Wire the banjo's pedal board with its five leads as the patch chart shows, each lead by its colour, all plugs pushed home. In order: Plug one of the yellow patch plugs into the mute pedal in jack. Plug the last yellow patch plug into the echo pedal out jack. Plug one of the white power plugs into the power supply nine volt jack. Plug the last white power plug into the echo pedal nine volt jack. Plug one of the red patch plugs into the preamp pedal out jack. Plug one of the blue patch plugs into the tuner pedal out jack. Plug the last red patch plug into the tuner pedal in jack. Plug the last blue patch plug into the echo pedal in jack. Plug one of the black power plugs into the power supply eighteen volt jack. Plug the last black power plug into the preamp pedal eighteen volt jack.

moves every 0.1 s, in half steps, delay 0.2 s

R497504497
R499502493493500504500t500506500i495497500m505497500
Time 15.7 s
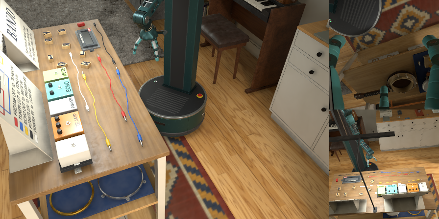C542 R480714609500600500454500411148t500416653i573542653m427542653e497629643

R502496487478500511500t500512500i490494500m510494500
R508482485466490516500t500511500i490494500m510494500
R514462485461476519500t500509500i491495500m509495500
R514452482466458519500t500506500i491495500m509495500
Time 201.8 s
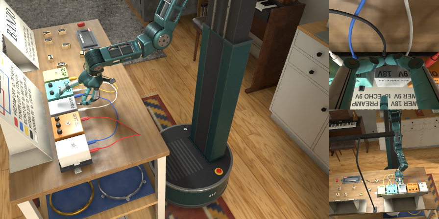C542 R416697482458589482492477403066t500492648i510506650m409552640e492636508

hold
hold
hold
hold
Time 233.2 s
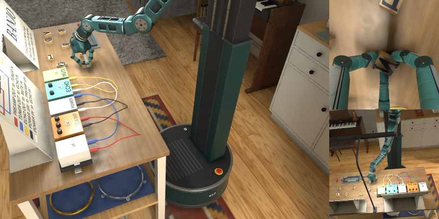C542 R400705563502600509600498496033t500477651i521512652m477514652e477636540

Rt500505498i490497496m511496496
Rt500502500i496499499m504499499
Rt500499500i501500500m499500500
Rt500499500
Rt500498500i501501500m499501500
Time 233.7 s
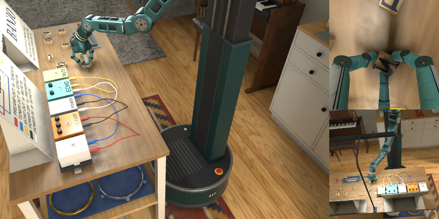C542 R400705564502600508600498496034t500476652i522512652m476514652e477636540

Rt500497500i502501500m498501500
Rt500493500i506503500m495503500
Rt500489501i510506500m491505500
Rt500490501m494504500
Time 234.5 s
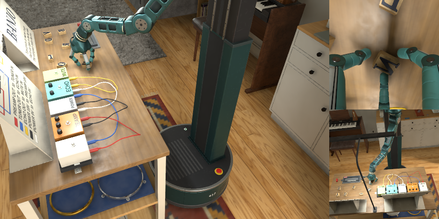C542 R400705563502600508600498496059t500462652i533519652m467519652e477636540

hold
R505478503
R513450511
R523424523
R527414532
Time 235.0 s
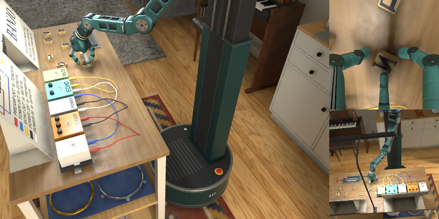C542 R402700564502600508600499496060t500462652i533519652m467519652e479637540

R531412550
R533418564
R535430580501502498500
R538442589
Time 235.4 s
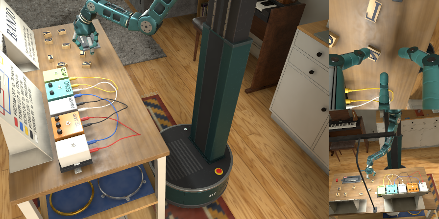C542 R409682574501600508600499496060t500462652i533519652m467519652e483639543

R544462592
R548476591
R552494573
R549504553
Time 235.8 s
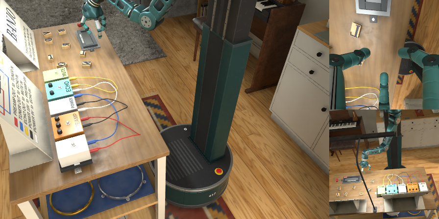C542 R418672592502600509600499495060t500462652i533519652m467519652e485637552

R532508527
hold
hold
hold
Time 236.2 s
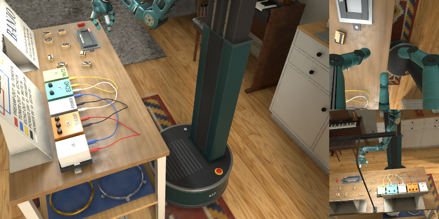C542 R425672600502600509600499495060t500462652i533519652m467519652e488638555

hold
hold
R498502501
hold
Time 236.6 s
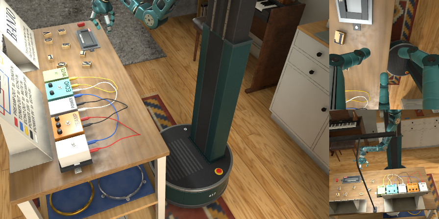C542 R425672600502600509600498495060t500462652i533519652m467519652e488638555

hold
hold
hold
hold
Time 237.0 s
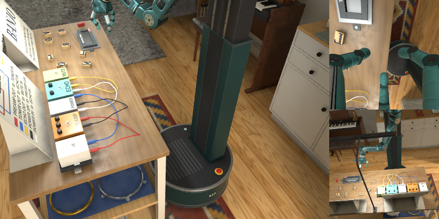C542 R425672600502600509600498495060t500462652i533519652m467519652e488638555

hold
hold
hold
hold
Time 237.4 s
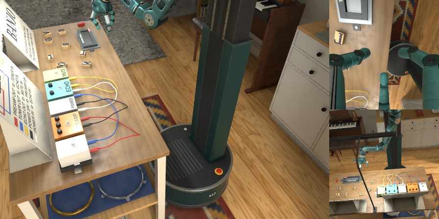C542 R425672600502600509600498495060t500462652i533519652m467519652e488638555

done
